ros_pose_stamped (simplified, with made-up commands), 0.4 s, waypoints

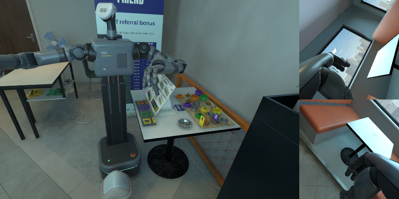R 512 -574 1088, -18 -3 -98, 97 13 -18, 34, tips 17 22 123, 26 72 125, 6 72 124, -13 40 67. L 641 87 1209, 71 -14 -69, -48 62 -62, 96, tips 17 13 122, 29 -106 123, 6 -107 125, -18 -107 121. Base. Camera 1200 -141 1484, -82 32 -48, 34 94 5
right_pose: {position: {x: 0.5119, y: -0.5736, z: 1.0876}, orientation: {x: -0.655, y: -0.750, z: 0.072, w: 0.056}}
right_gripper: {position: 0.0338}
right_thumb: {thumb_x: 0.0169, thumb_y: 0.0217, thumb_z: 0.1233}
right_index: {index_x: 0.0258, index_y: 0.0722, index_z: 0.1249}
right_middle: {middle_x: 0.0056, middle_y: 0.0719, middle_z: 0.1243}
right_ring: {ring_x: -0.0131, ring_y: 0.0403, ring_z: 0.0667}
left_pose: {position: {x: 0.6408, y: 0.0867, z: 1.2092}, orientation: {x: -0.370, y: 0.843, z: -0.225, w: 0.320}}
left_gripper: {position: 0.0960}
left_thumb: {thumb_x: 0.0169, thumb_y: 0.0127, thumb_z: 0.1220}
left_index: {index_x: 0.0291, index_y: -0.1060, index_z: 0.1235}
left_middle: {middle_x: 0.0056, middle_y: -0.1069, middle_z: 0.1246}
left_ring: {ring_x: -0.0180, ring_y: -0.1070, ring_z: 0.1210}
base: {forward: 0.0000, left: 0.0000, turn_left: 0.000}

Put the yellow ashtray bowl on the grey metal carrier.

right_pose: {position: {x: 0.5117, y: -0.5733, z: 1.0876}, orientation: {x: -0.655, y: -0.750, z: 0.077, w: 0.060}}
right_gripper: {position: 0.0345}
right_thumb: {thumb_x: 0.0171, thumb_y: 0.0215, thumb_z: 0.1235}
right_index: {index_x: 0.0259, index_y: 0.0726, index_z: 0.1248}
right_middle: {middle_x: 0.0056, middle_y: 0.0720, middle_z: 0.1243}
right_ring: {ring_x: -0.0133, ring_y: 0.0403, ring_z: 0.0668}
left_pose: {position: {x: 0.5958, y: 0.1725, z: 1.0845}, orientation: {x: -0.622, y: 0.768, z: -0.121, w: 0.093}}
left_thumb: {thumb_x: 0.0168, thumb_y: 0.0126, thumb_z: 0.1220}
base: {forward: 0.0002, left: 0.0000, turn_left: 0.000}
